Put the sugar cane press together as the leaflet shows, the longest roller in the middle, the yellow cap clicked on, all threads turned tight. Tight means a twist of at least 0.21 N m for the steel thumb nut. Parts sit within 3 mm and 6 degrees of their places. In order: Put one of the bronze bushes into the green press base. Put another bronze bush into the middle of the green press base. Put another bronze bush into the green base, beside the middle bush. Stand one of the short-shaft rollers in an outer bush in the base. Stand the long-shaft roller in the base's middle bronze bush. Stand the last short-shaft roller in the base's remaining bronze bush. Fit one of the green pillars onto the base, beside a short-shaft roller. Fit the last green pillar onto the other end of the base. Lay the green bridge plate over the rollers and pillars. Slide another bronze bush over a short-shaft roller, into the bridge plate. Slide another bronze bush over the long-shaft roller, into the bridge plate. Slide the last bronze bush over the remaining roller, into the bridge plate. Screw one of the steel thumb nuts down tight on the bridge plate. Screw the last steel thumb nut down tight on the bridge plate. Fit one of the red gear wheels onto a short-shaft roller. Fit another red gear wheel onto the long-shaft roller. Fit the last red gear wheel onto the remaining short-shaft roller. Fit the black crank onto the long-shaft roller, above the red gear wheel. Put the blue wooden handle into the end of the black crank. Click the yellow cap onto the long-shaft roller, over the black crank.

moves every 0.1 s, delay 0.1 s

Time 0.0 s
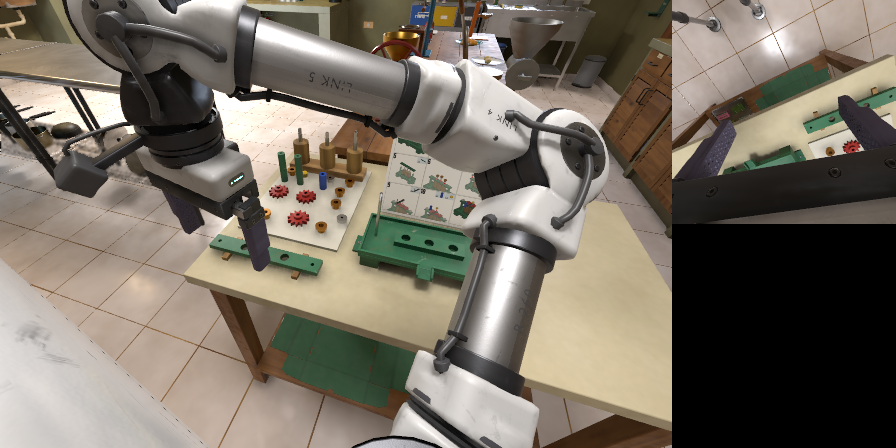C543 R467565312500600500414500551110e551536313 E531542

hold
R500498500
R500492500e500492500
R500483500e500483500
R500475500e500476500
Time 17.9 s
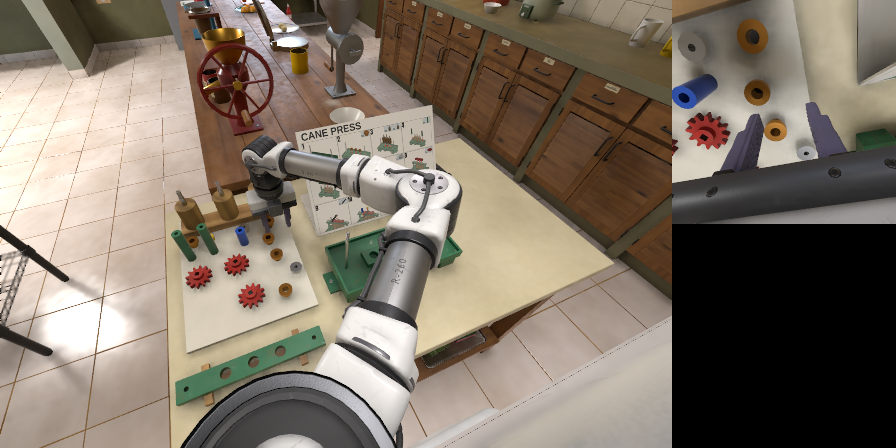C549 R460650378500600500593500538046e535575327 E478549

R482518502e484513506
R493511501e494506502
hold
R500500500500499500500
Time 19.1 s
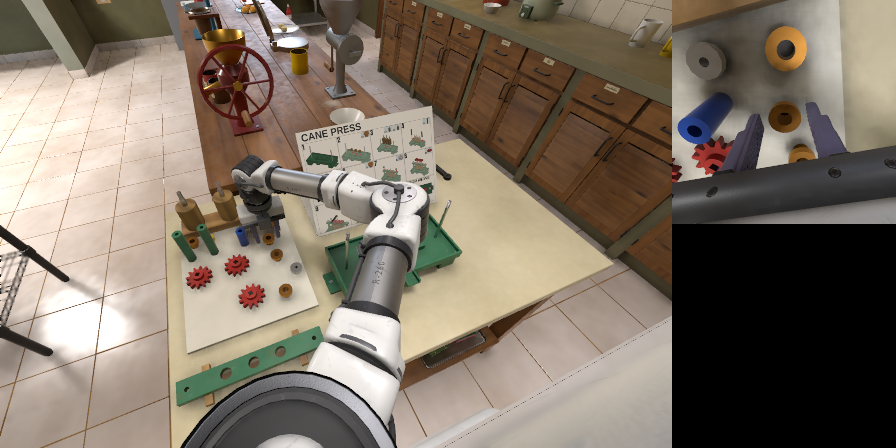C549 R453662379500600500592500539046e527584330 E478549

R500500500
hold
R500500500500500500460
R500500500500500500460
R500500500500500500460
hold
R500500500500500500460
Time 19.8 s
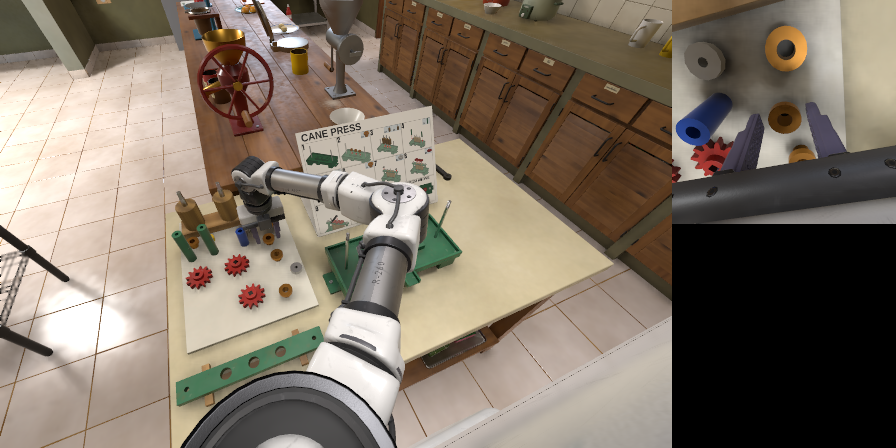C549 R453662379500600500592500539039e527584330 E478549

hold
R501498500
R503490499
R507480499
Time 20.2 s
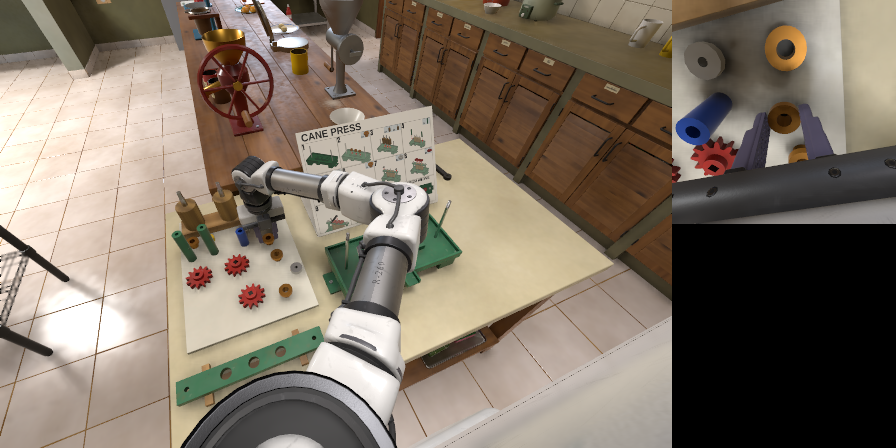C549 R453662379500600500592500539032e527584330 E478549

R520472496
R533470494
R543473492
R547477491
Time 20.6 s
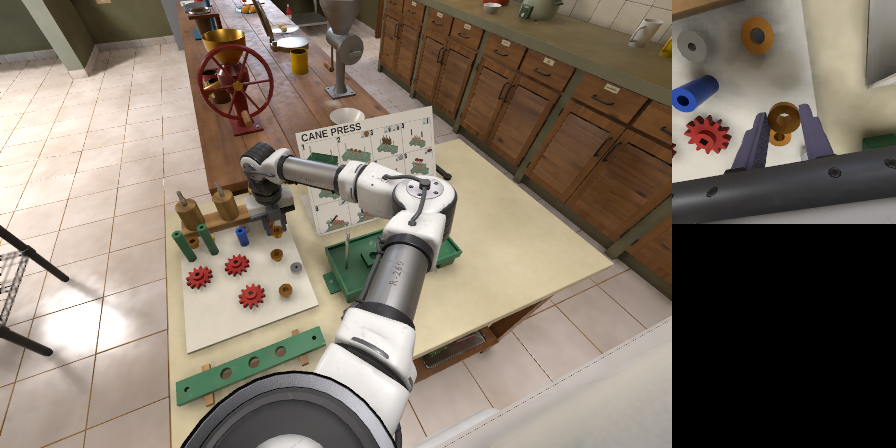C549 R463651377500600500592500539032e534578327 E478549

R550480490
R551482490
R551485490
R552488490
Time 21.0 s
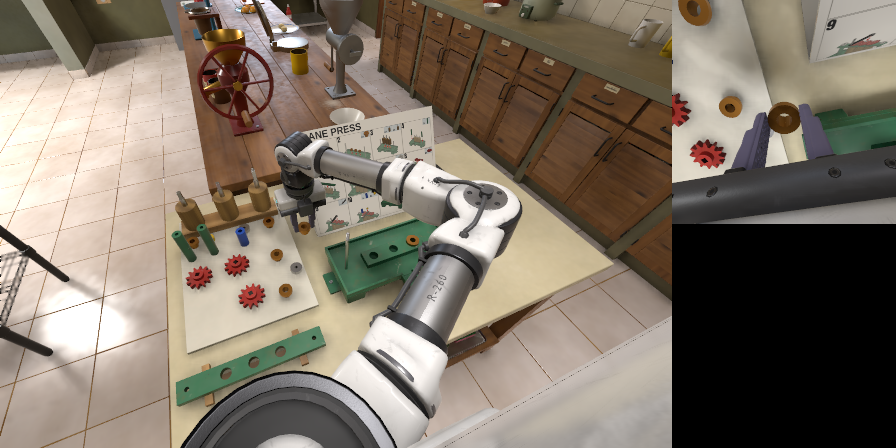C549 R483643373500600500592500539032e550573317 E478549

R553492490
R553495490
R553499490
R553502490
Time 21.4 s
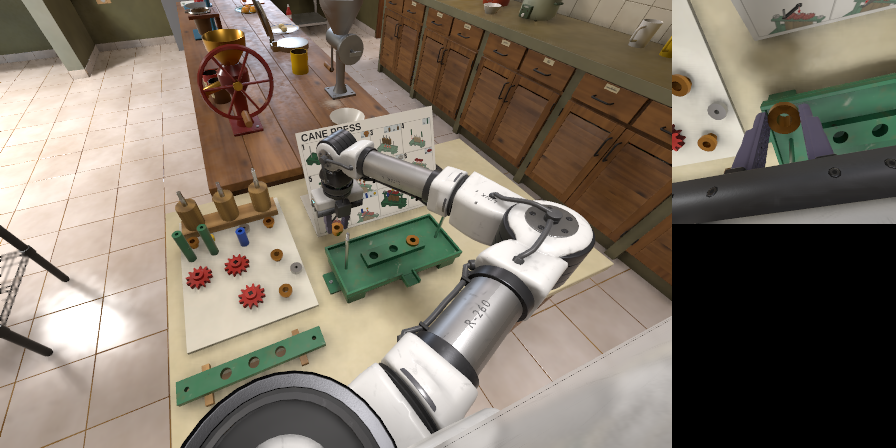C549 R504640369499600500592500539032e563570304 E478549

R553505490e522505468
R553507491
R551509491
R547510492
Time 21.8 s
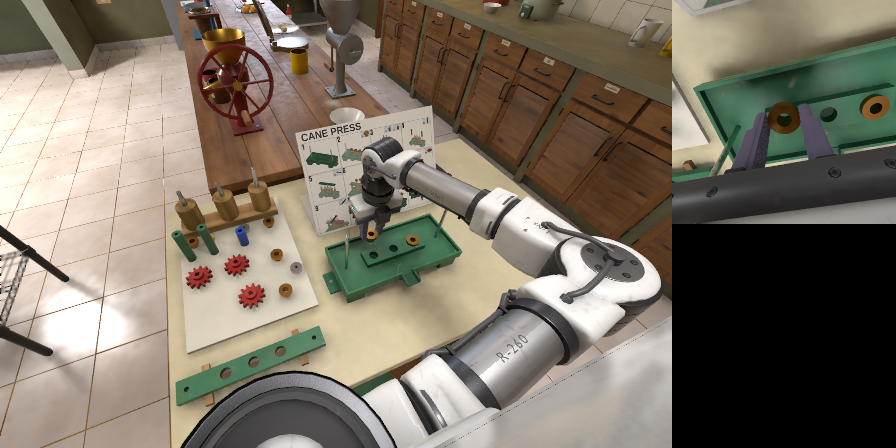C549 R526642365499600500592501539032e573571290 E478549

R535512494
R522512496
R510508498
hold
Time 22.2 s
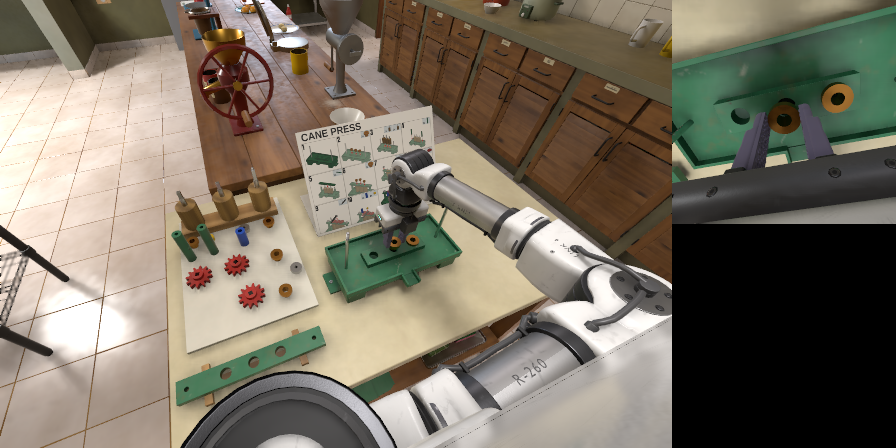C549 R539647362499600500592501539032e577573282 E478549

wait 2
R499501500
R499502501
R499504501
R500505501
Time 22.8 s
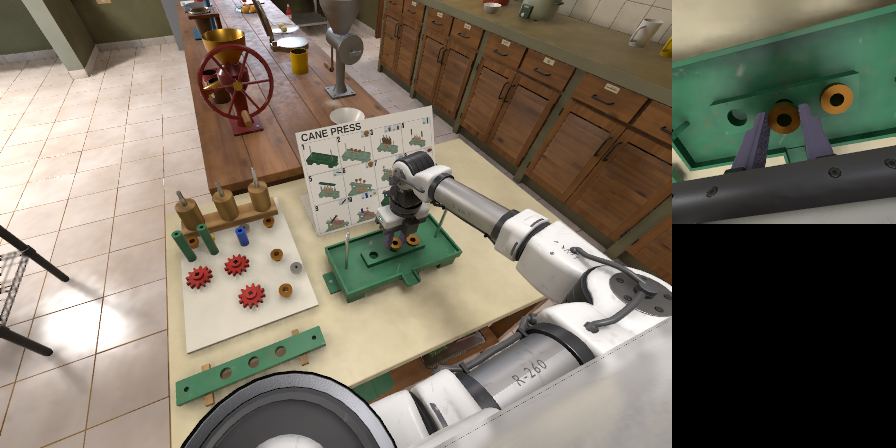C549 R539647363500600500592500539032e577573282 E478549

R500506500
R500506500
R500506500
R500506500
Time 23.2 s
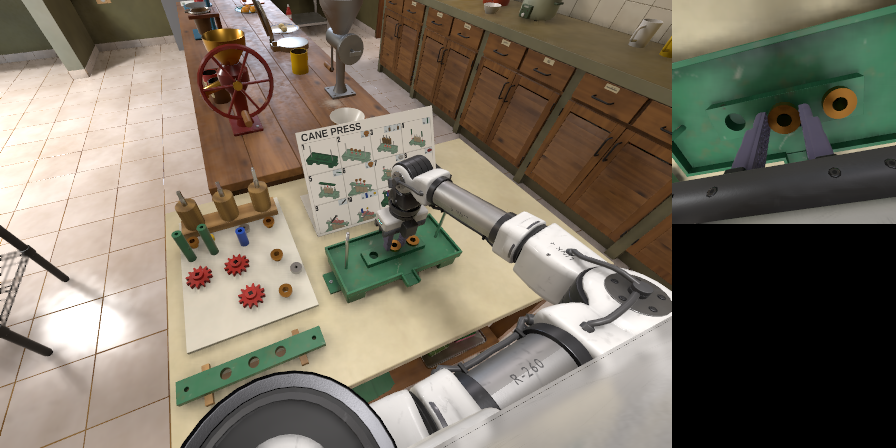C549 R539650363500600500592501539032e577574282 E478549

R500506500
R500504500
R500502500
hold
hold
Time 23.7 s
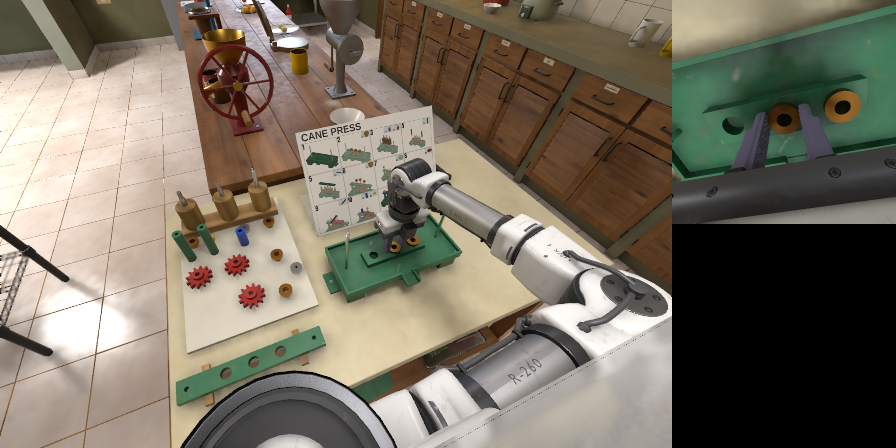C549 R539651363500600500592500539032e577575283 E478549

R500500500
hold
hold
hold
R500500500500500500514
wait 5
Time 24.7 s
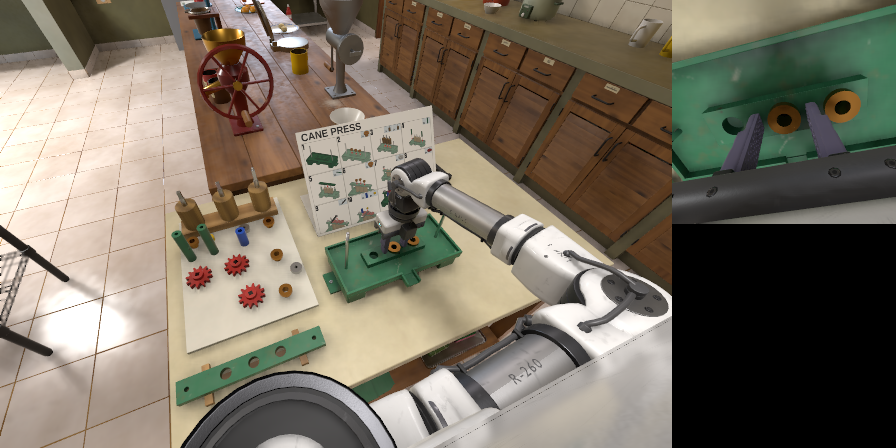C549 R539652363500600500592500539046e577575283 E478549

R499497500
R496488500
R487479500
R473473501
R460473501
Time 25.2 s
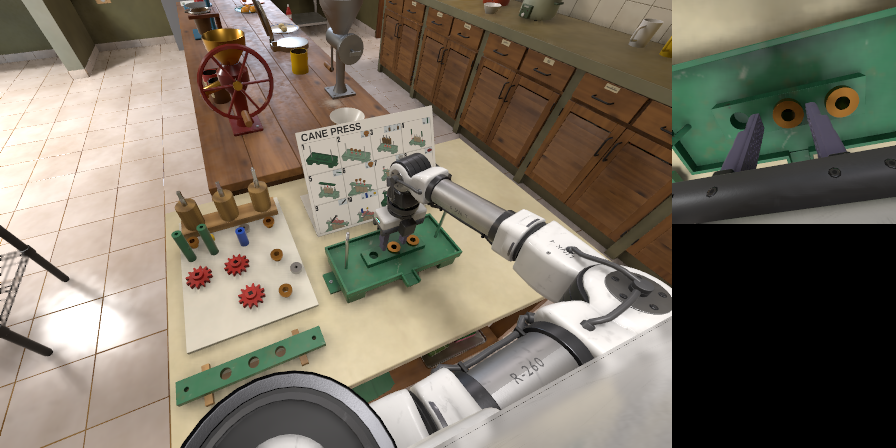C549 R537647363500600500592500539046e577573283 E478549

R452475501
R448482501
R446490501
R445499501
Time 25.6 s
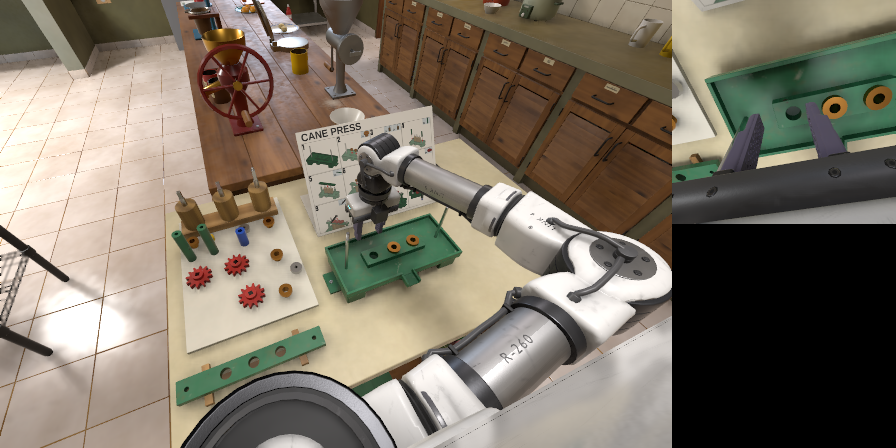C549 R519637363500600500592500539046e572568291 E478549

R445508501
R446514501e476511532
R447519501
R448522502
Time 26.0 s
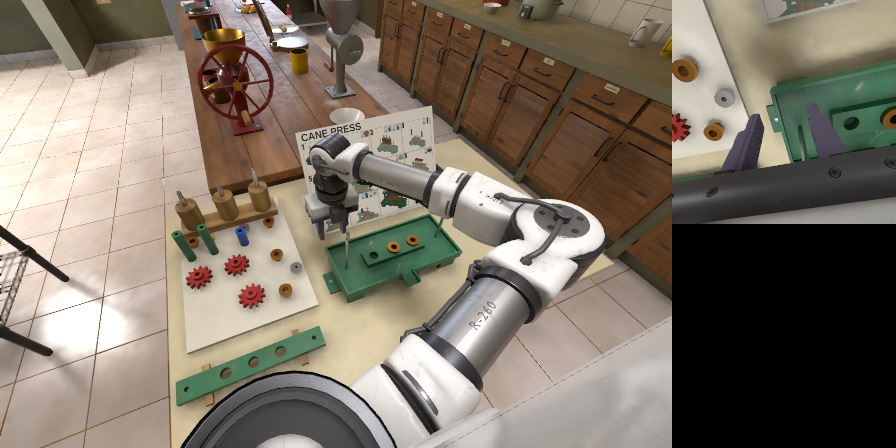C549 R496639364500600500592500539046e563569304 E478549

R449523502
R450523502
R452523501
R458522501
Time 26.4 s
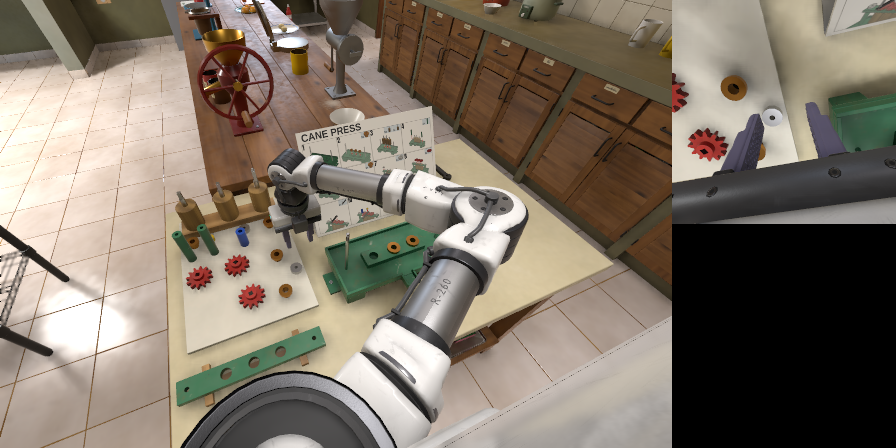C549 R475649364500600500592500539046e550575317 E478549

R468518501
R480513501
R491507500
hold
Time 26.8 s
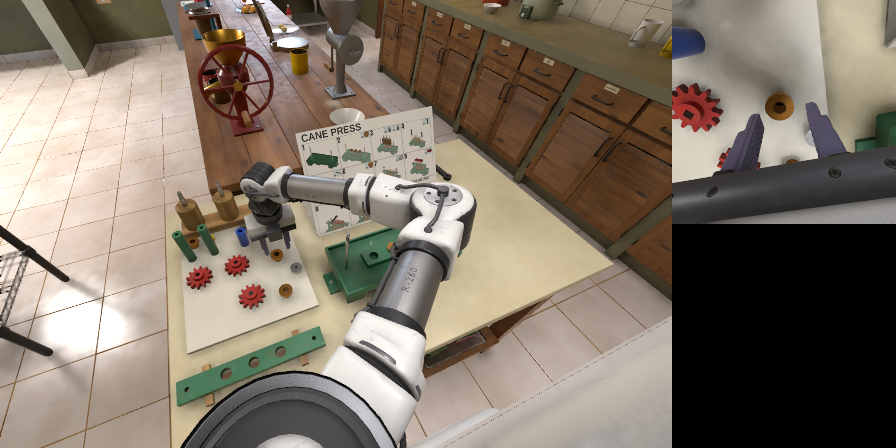C549 R462656365500600500592500539046e540579324 E478549

hold
hold
R500506500
R500513500
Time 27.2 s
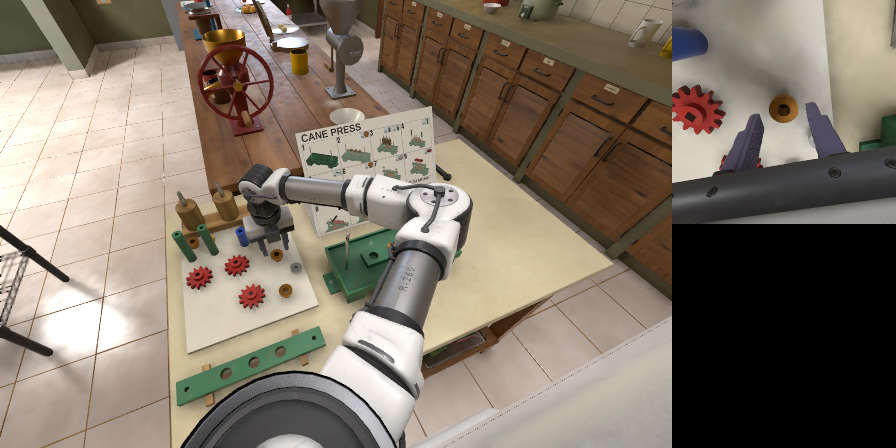C549 R461657365500600500592500539046e540580324 E478549

R500515500
R500512500
R500507500
hold
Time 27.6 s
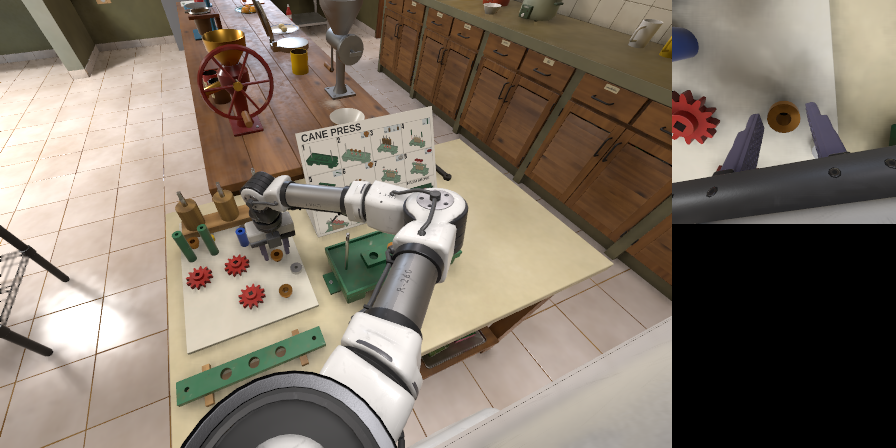C549 R461663365500600500592500539046e539582324 E478549

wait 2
R500500500500500500460
R500500500500500500460
R500500500500500500460
R500500500500500500460
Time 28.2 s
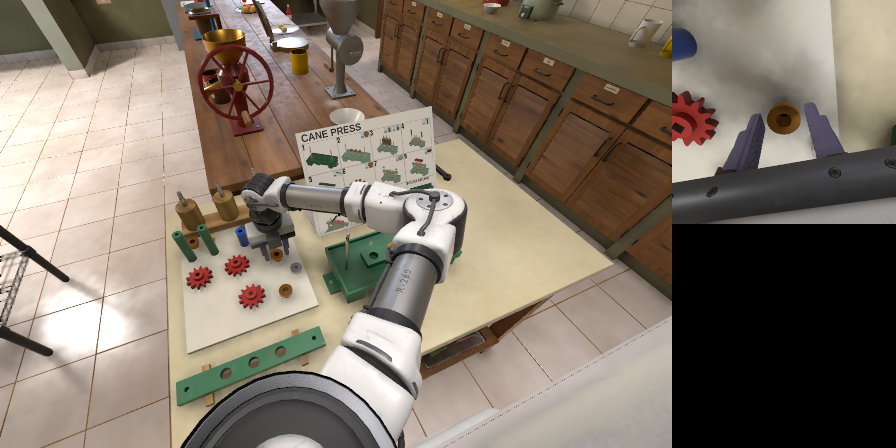C549 R461663365500600500592500539036e539582324 E478549

R500500500500500500467
hold
R500493500
R500482500
R500468500
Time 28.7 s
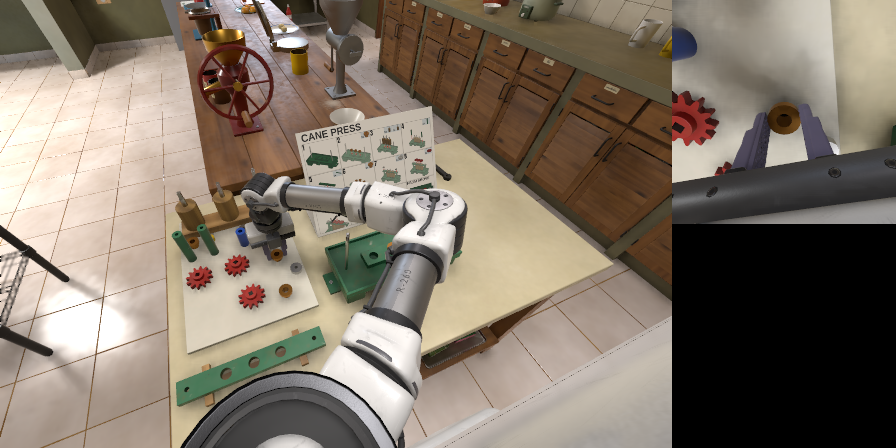C549 R461662365500600500592500539032e539582324 E478549

R500456499
R501448499
R504445499e506477496
R508445498
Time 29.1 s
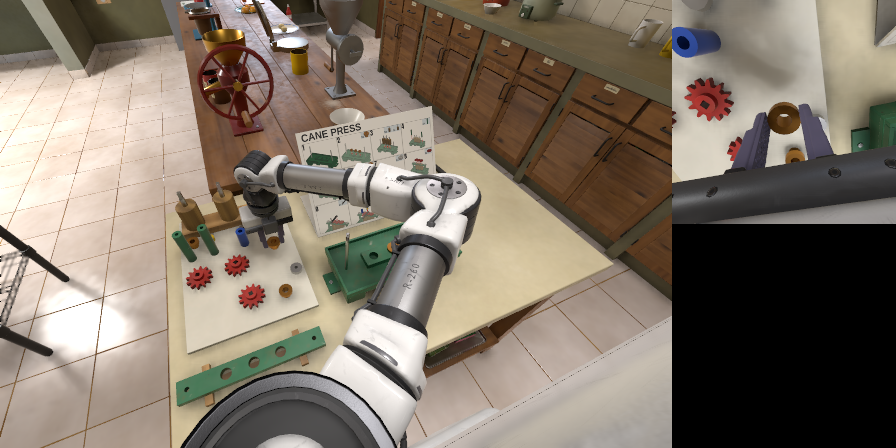C549 R461646365500600500592500539032e541573324 E478549

R512445498
R516447498
R522449497
R528453496
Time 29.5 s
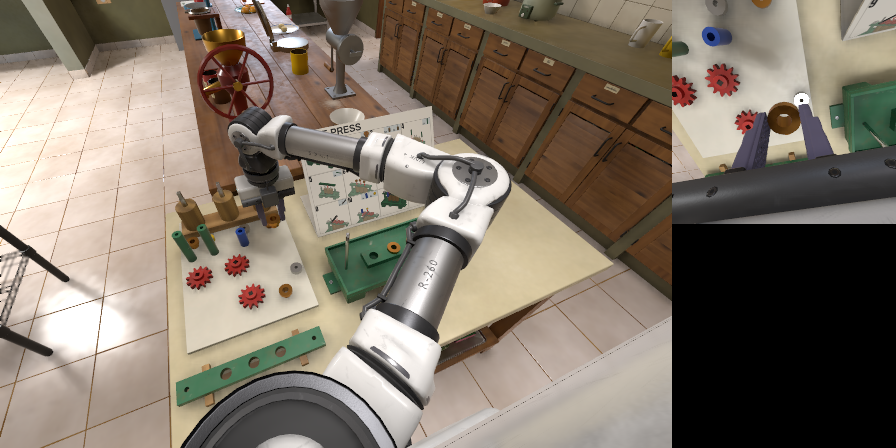C549 R466623364500600500592500539032e545563320 E478549

R533456496
R538461496
R543466495
R548472494
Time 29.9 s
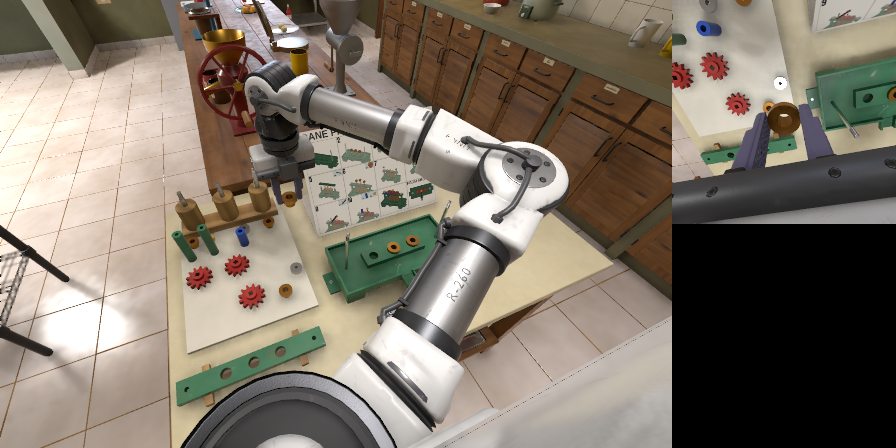C549 R479605362499600500592500538032e553554312 E478549

R551478494
R552484494
R554490494500500499500
R554499494
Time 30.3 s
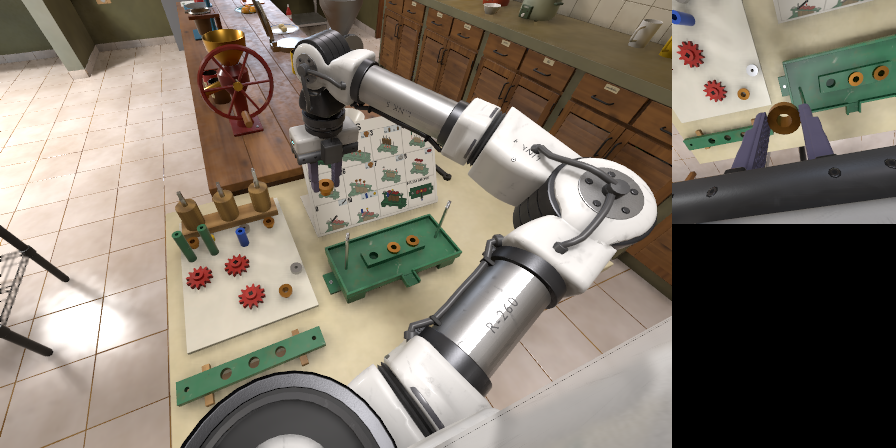C549 R499595360499600500592501538032e564552299 E478549

R553510494e521504467
R545524495e517503470
R534538497e514510477
R521549498
